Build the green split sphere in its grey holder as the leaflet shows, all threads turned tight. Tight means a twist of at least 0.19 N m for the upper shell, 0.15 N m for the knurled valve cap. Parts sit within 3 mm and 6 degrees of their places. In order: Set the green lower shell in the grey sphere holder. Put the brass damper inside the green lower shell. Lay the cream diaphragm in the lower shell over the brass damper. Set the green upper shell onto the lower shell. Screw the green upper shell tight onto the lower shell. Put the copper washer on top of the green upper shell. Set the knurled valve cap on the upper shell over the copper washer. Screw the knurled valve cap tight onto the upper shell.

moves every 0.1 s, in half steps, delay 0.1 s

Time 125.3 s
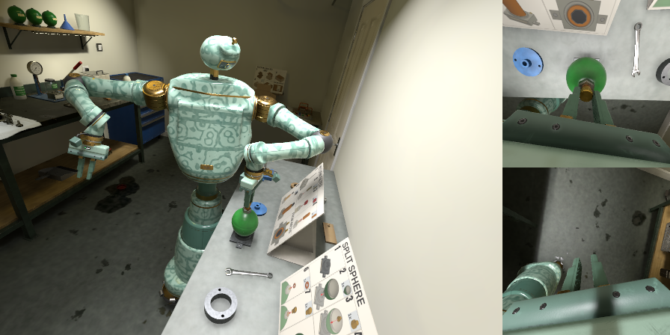C527 R365625442484594469404478482019e328561513 L517635444500600501459501409023e582573475

L500500500500584500500
L500500500500596500500
L500500500500602500500
L500500500500602500500
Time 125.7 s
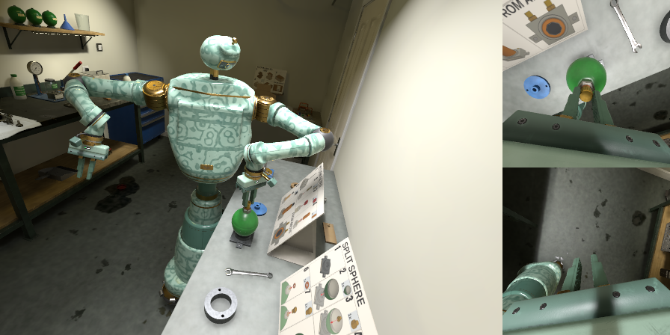C527 R365625442484594469404478482019e328561513 L517635444500600501416501445023e582569475

L500500500500602500500
L500500500500602500500
L500500500500602500500
L500500500500604500500
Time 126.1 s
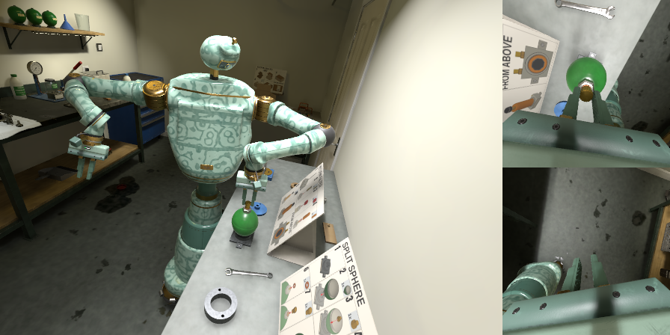C527 R365625442484594469404478482019e328561513 L517635444501600501402500517023e581565474

L500500500500602500500
L500500500502602501500e498472496
L500500500502602501500
L500500500500602500500
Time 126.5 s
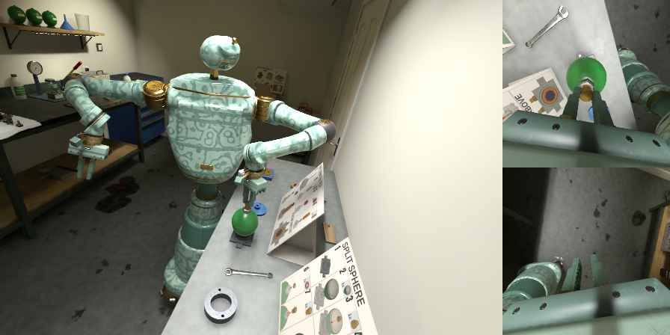C527 R365625442484594469404478482019e328561513 L517635444500600501441499581023e580560473

L500500500500602500500
L500500500500604500500
L500500500500602500500
L501500498500602500500
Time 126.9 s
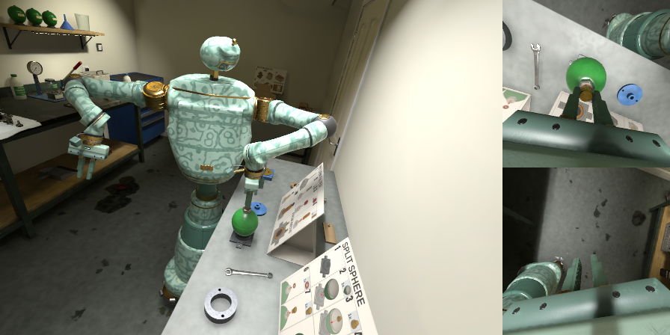C527 R365625442484594469404478482019e328561513 L517635444501600501513499599023e579556472

L501500498502602501500
L501500498500602500500
L500500500500602500500
L500500500500602500500
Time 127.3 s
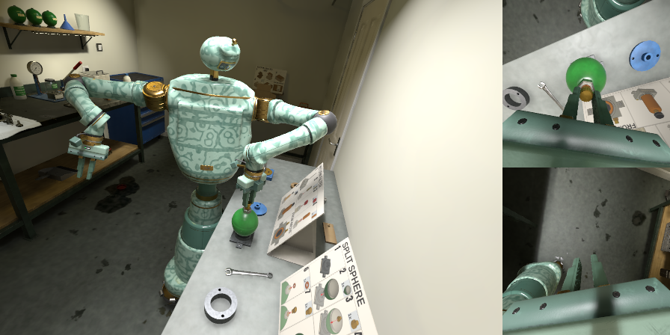C527 R365625442484594469404478482019e328561513 L517635444500600502578499563023e578552471

L500500500500604500500
L500500500500600500500
L500500500500584500500
L500500500500564500500
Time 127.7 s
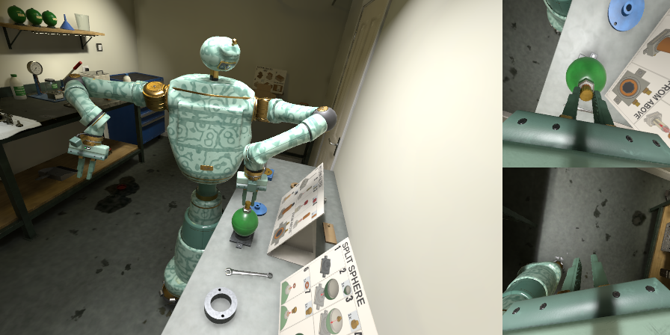C527 R366625442484594469404478482019e328561513 L518635444501600501600500493024e576548471

L500498500500538500500
hold
hold
hold
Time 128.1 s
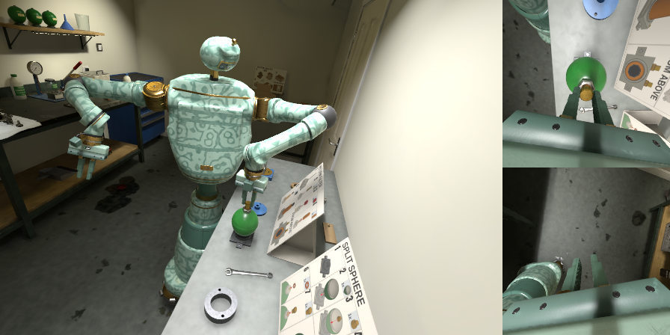C527 R365625442484594469404478482019e328561513 L517635444501600501593500465024e576547470

hold
L502498501500500500512
hold
hold
L499500502
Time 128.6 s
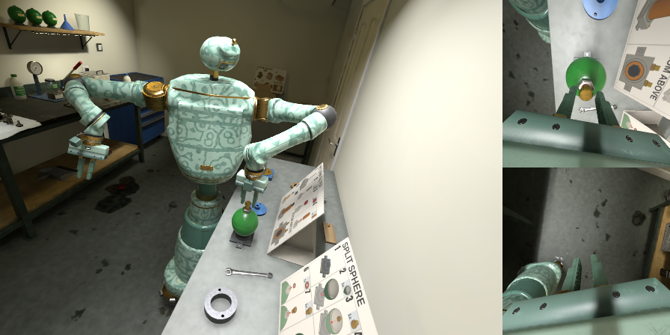C527 R365625442484594469404478482019e328561513 L518635444500600501593500465035e576547471

L499490502
L500472500
L493450500493500500525
L480432497479500502500e499454514
L462422497472502501500e492448511
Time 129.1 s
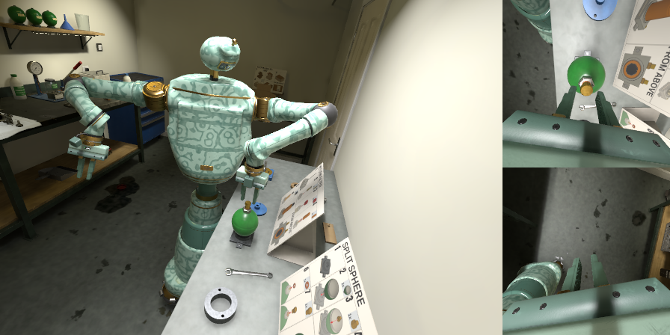C527 R366625441484594469404478482019e328561513 L517630444501600499593499464052e576544472

L446418499470500503500
L437420500473500502500
L436424499475500504500
L444440501480500503500
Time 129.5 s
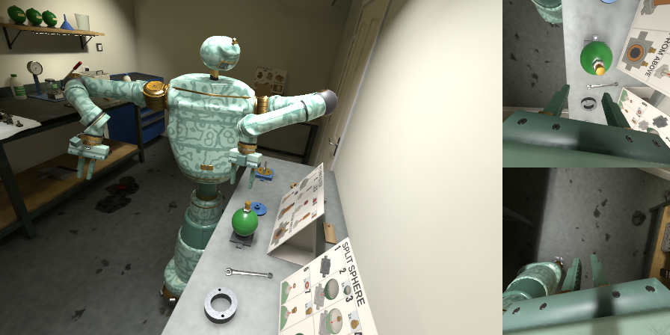C527 R365625442484594469404478482019e328561513 L507613444499598478593493465060e573533473

L462458501488500503500
L479474502492500504500
L492490501496500502500
hold
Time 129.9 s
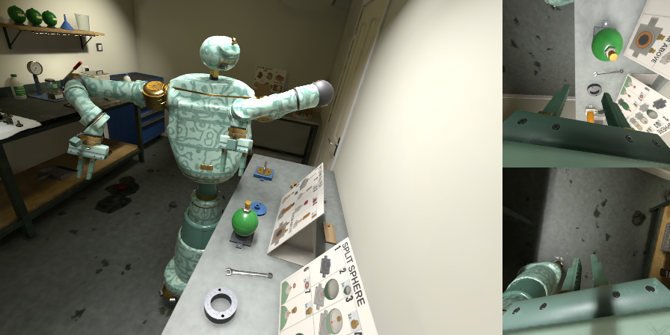C527 R365625442484594469404478482019e328561513 L498603444497595468594491466060e567527472

hold
hold
hold
hold
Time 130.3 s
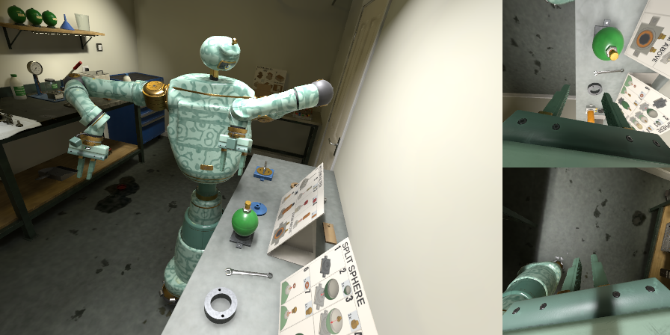C527 R365625442484594469404478482019e328561513 L498603444497594467594491466060e567527472

hold
hold
L500498500
hold
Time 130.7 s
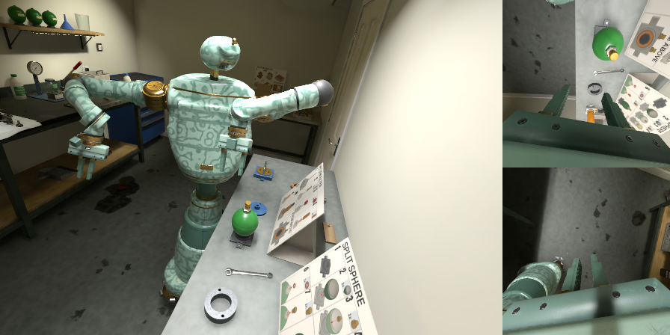C527 R365625442484594469404478482019e328561513 L498603444497594467594491466060e567527472

done
